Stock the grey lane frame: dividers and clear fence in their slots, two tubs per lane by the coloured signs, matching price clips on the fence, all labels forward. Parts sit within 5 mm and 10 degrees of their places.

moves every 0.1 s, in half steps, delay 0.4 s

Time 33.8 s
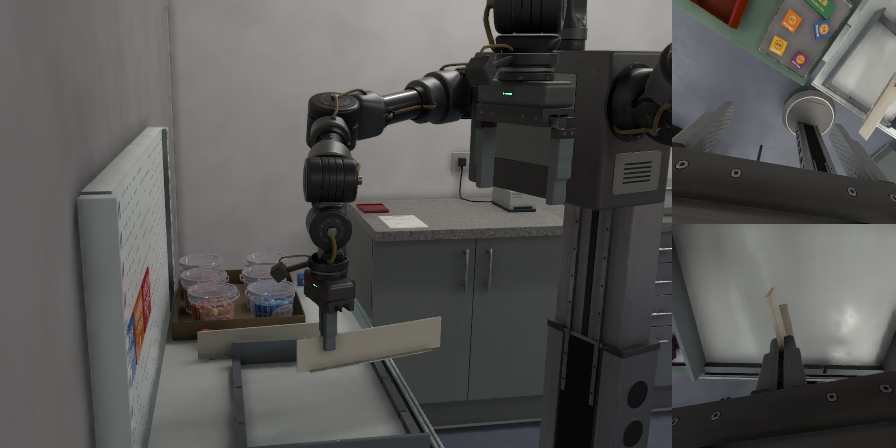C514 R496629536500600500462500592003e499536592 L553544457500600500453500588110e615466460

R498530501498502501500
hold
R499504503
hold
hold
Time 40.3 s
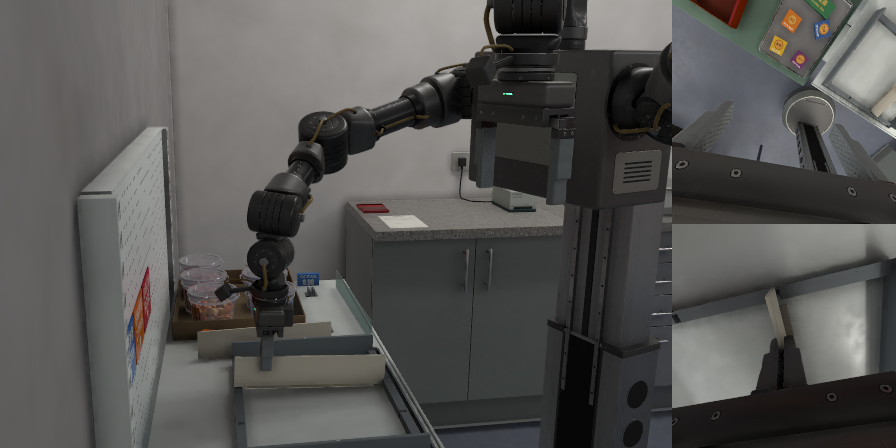C514 R467646557494600499482499598003e493546605 L553544457500600500453500588110e615466460

R501510504500502496500
R501514502502500493500
R500516500502500493500
R499514498500500494500
R500512500
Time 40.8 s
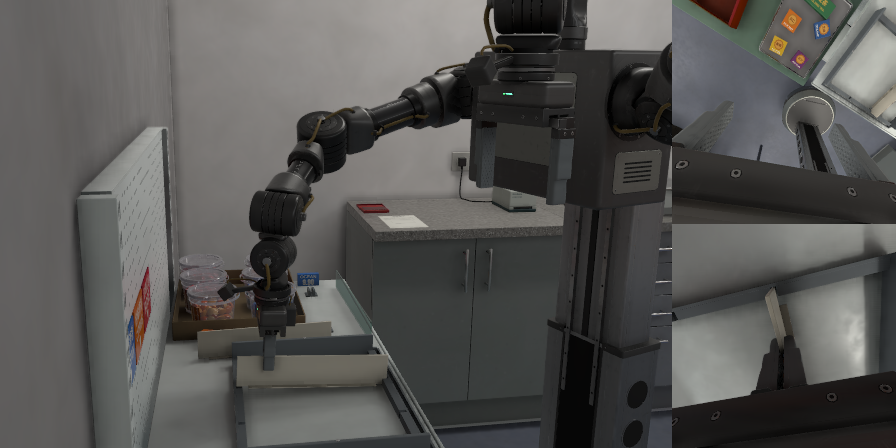C514 R468646558494600499483500599003e492546607 L553544457500600500453500588110e615466460

hold
R498502501500500500500
hold
R500502500
R500502500500500500517
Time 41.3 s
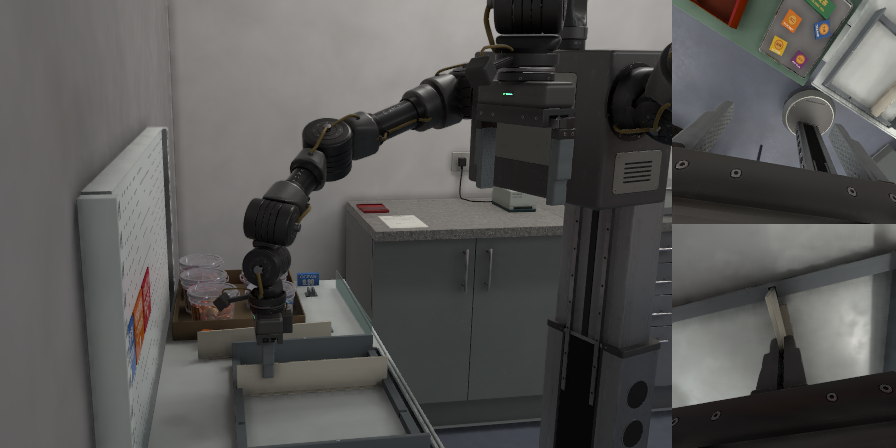C514 R468650558500600500483500599003e495549604 L553544456500600500453500588110e615466460

hold
hold
hold
hold
hold
hold
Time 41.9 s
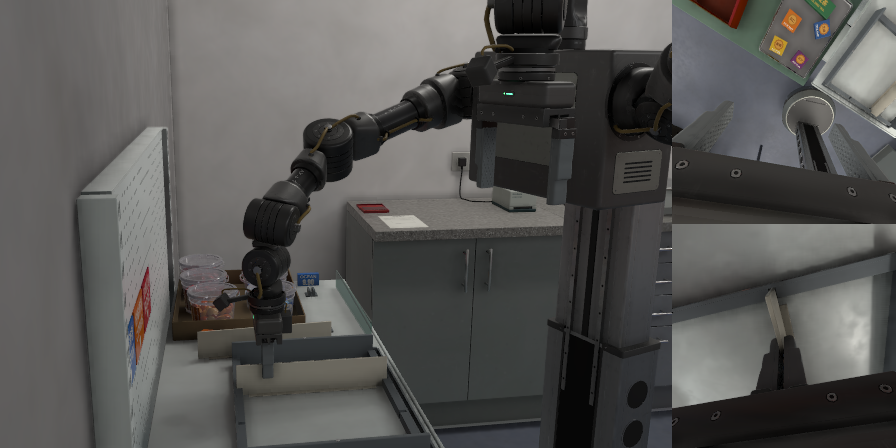C514 R468650558499600500483500599003e495549603 L553544457500600500453500588110e615466460

hold
R502496499
R500482500
R501462502
R500438504
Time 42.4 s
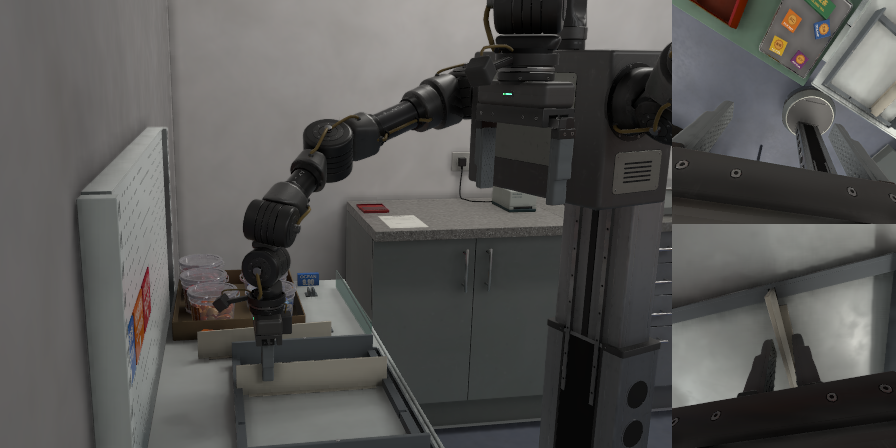C514 R468650558500600500483500599020e495549603 L553544457500600500453500588110e615466460

R499422513
R495428544500498500500
R492448577500496500512
R488472600501494497500
R486488606
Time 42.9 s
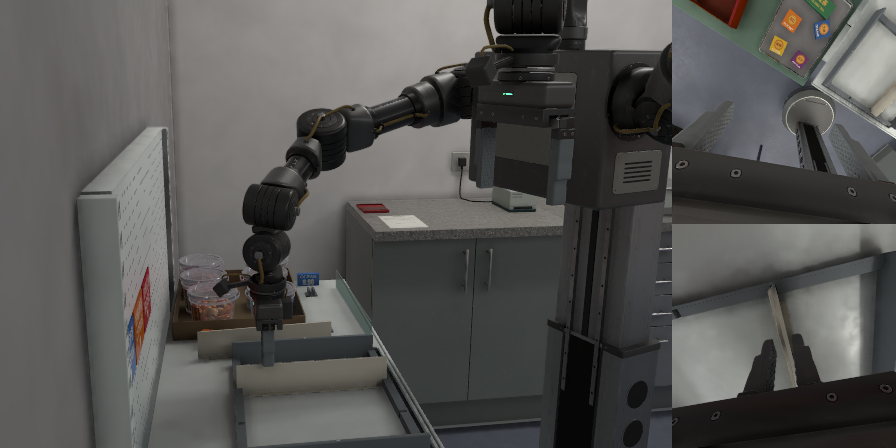C514 R468641558499600500483500599020e492544606 L553544457500600500453500588110e615466460

R488498607499496498500
R490502604500496500500
R491506597500496500500
R490510589502496499500
R491518574
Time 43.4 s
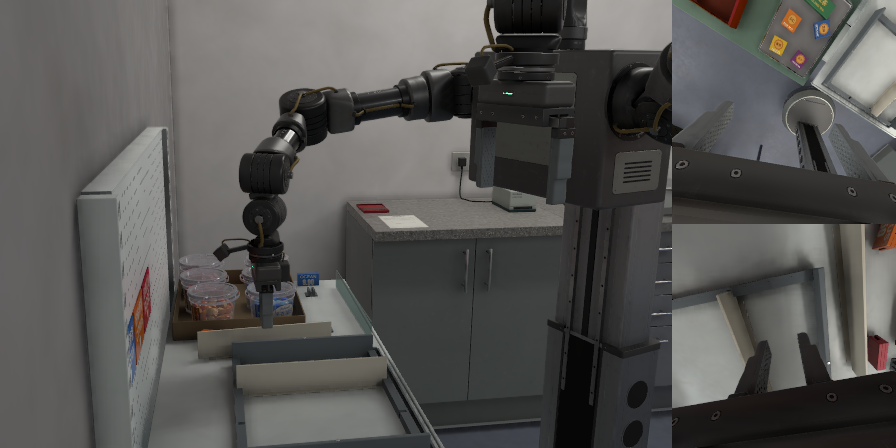C514 R465631580500600500480500598032e482535628 L553544457500600500453500588110e615466460

R493522556500498500500
R497524533500498500500
R499520515500498500500
R500512504
hold
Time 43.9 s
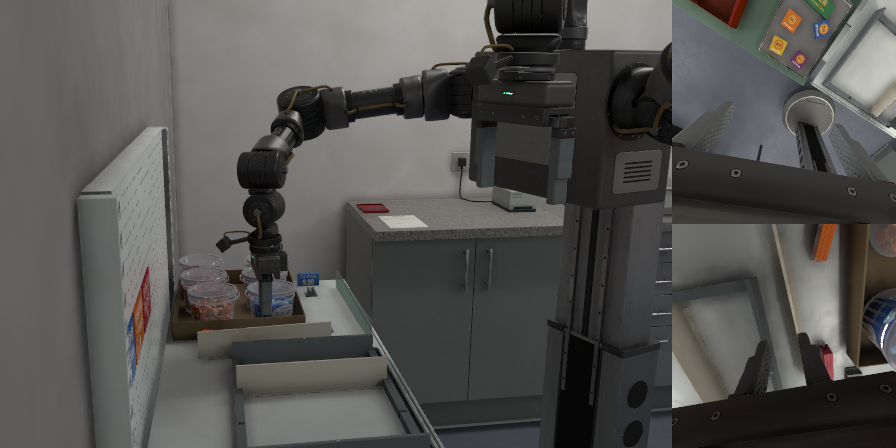C514 R463634602500600500477500597032e479534651 L553544457500600500453500588110e615466460

hold
hold
R501518497e500504489
R501536497
R502546499
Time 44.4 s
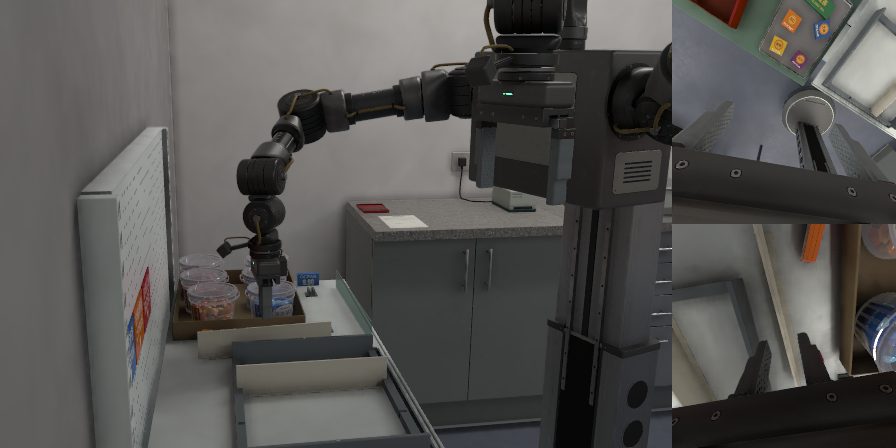C514 R462638606499600500476500597032e480536655 L553544457500600500453500588110e615466460

R500546500
R500538500
R500528500
R500514500
R500506500
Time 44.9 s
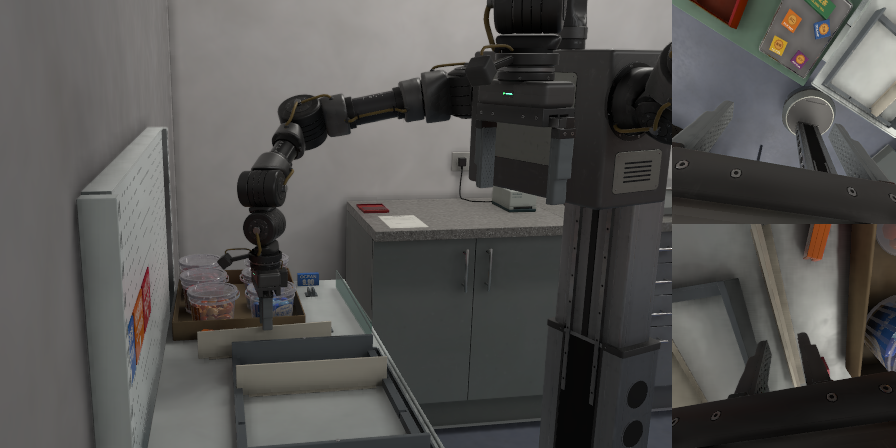C514 R462645605500600500476500597032e480539652 L553544457500600500453500588110e615466460

R500500500499500498500
R500500500499500498468
R500498500500500500500
hold
hold
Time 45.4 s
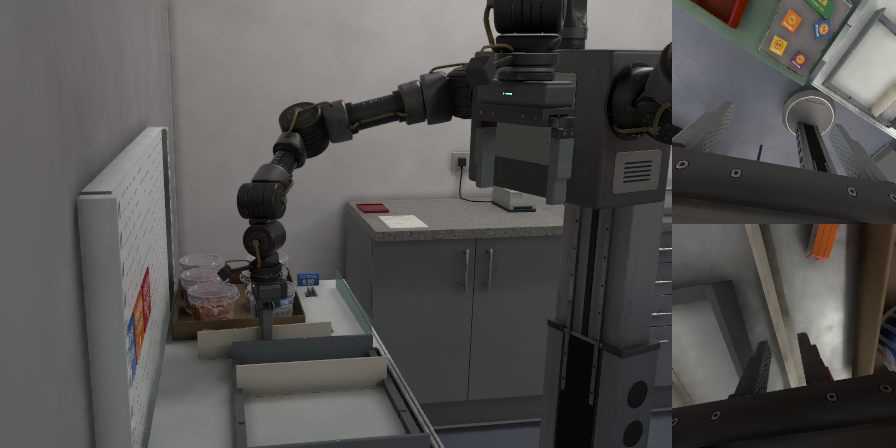C514 R462650605500600500476500597032e481544651 L553544457500600500453500588110e615466460

hold
hold
hold
hold
R501480497
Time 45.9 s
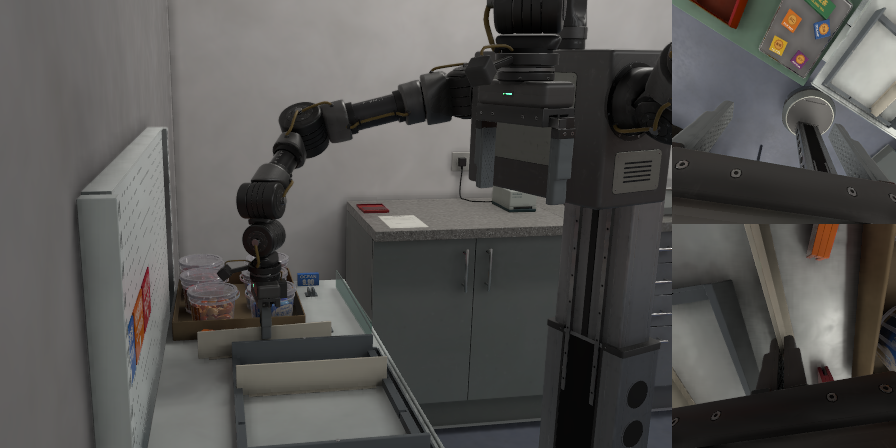C514 R462650605500600500476500597003e481544651 L553544457500600500453500588110e615466460

R502460495
R508436480
R518424463500502500500
R528424436
R535442417502504499500
R540460402
R542472399e507488410
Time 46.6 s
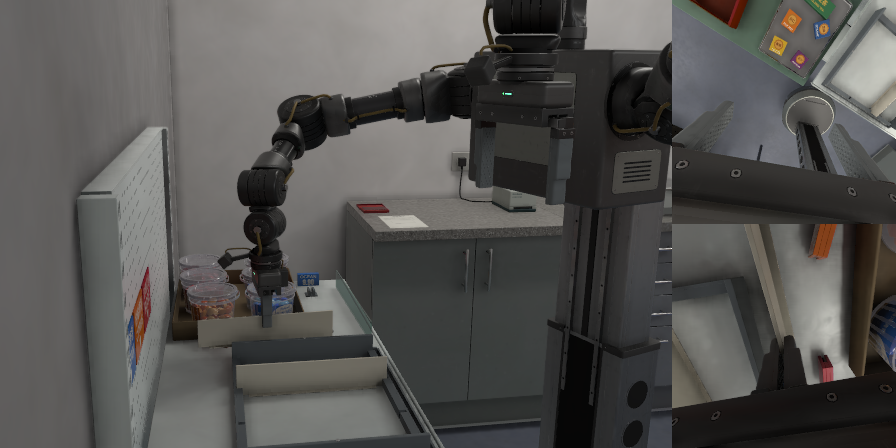C514 R463641603500600500476500597003e480539652 L553544457500600500453500588110e615466460

R541482397500502500500e513492410
R543490399e520500409
R545496398e527506405
R545500398500502500500e534508402
R544502394e542508399
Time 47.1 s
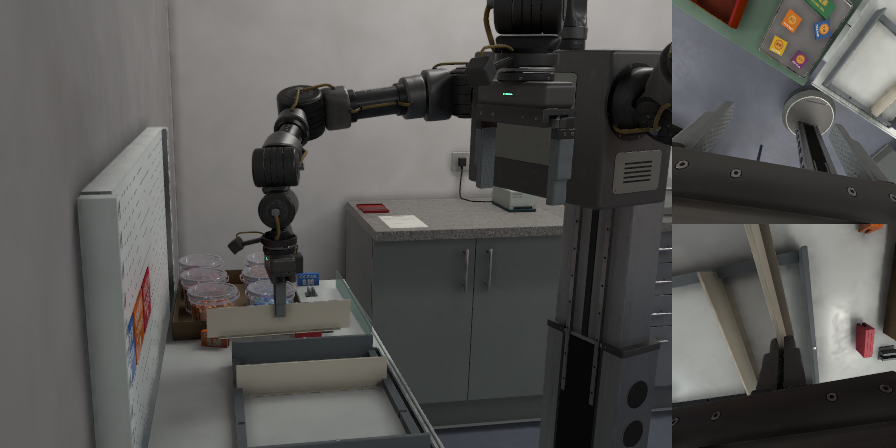C514 R473629580500600501478499598003e480533636 L553544456500600500453500588110e615466460

R543506397498502501500e546510400
R543512397498502501500
R542518401498504501500
R541530408
R533538422500502500500
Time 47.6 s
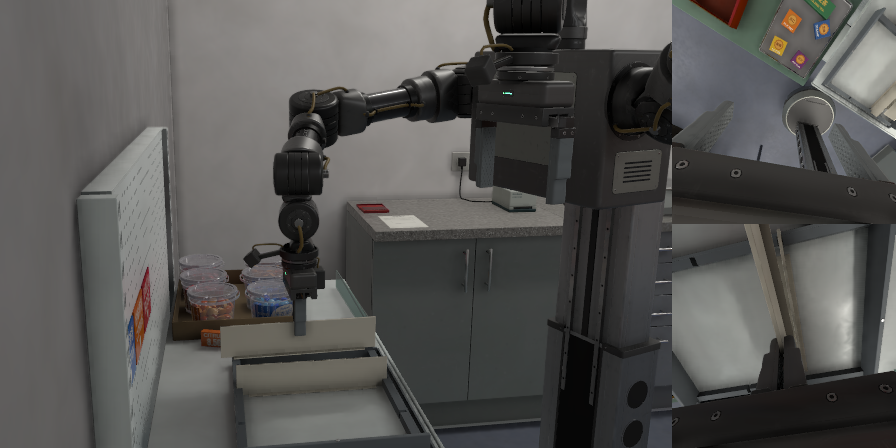C514 R484628553500600501480500598003e488534611 L553544457500600500453500588110e615466460

R522548445
R510552471
R503544490
R500528500
R497512503
